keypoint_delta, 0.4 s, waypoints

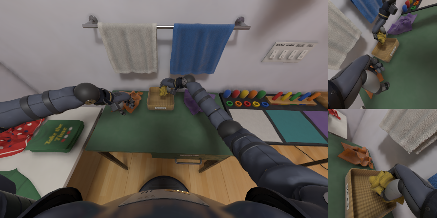R -3 523 562, -24 95 19, -75 -31 59, 14, tips 14 28 125, 21 57 127, 3 57 126, -13 54 122, -28 51 110. L -189 453 350, 0 100 1, -53 1 -85, 36, tips 15 -21 124, 21 -72 125, 4 -73 125, -13 -72 122, -28 -75 110. Base. Head 0 52. Camera 1457, 0 79 62, 100 0 0

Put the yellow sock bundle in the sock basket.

R485542520488496511510505494t502513497i500490497m500495498r500498499l501501499 L500500500503500504499500496t500500500i500500500m500499500r500500500l500500500 B500500500 E501500
